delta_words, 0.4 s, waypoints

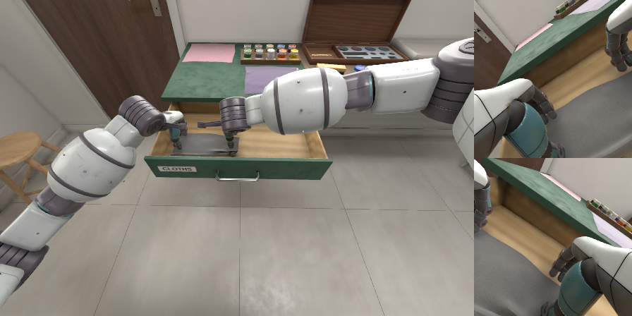R -23 518 512, 0 100 6, 2 -6 100, 51, tips 21 23 153, 30 93 155, 6 94 155. L -230 515 504, 0 100 6, -1 6 -100, 50, tips 21 -23 153, 30 -93 155, 6 -93 155. Base. Camera 1223, 0 79 62, 100 0 0

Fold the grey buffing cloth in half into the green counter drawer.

R left 1 down 10 near 26t500500501i500500500m500500500 L left 1 down 13 near 41t500501500m500500500 B500500500
